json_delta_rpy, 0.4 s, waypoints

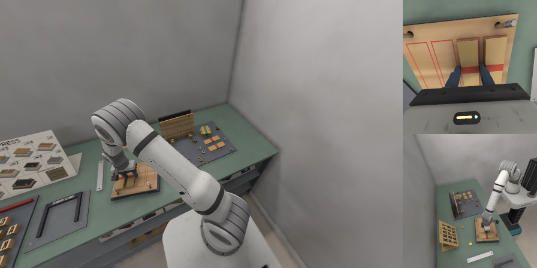R 509 332 911, 0 0 -100, 23 97 0, 44. Base. Camera -3 116 1644, 64 -29 -71, -42 -91 0

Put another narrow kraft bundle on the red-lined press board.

{"arm": {"position": {"x": 0.5, "y": -8.7, "z": 25.7}, "rotation": {"roll": 0.0, "pitch": 0.1, "yaw": -2.0}}, "base": {"forward": -0.2, "left": 0.0, "turn_left": 0.0}}
